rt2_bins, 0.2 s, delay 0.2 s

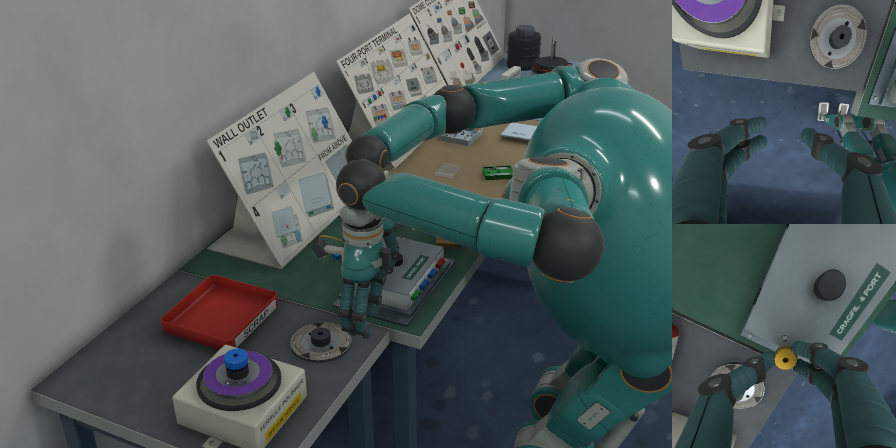R 371 272 86, 1 -1 -100, -89 -46 -1, 17, tips 0 -17 146, 12 17 146, -12 17 147. L 277 507 159, 0 1 -100, 1 -100 -1, 37, tips 0 27 145, 12 -26 146, -12 -26 146. Base. Camera -175 1494 955, 39 -78 -50, -91 -42 -5

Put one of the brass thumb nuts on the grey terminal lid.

0 128 128 128 128 128 130 250 128 128 128 128 128 128 128 128 128 128 128 128 128 128 128 181 128 128 128 128 128 128 128 128 128 128 128 128
